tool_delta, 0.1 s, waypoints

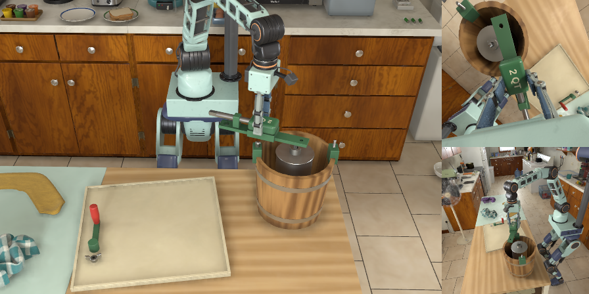R 117 776 1147, 0 100 0, -37 0 -93, 51. Base. Camera 1117, 0 60 80, 100 0 0

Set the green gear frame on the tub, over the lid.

R539446480500500475490 B500500500
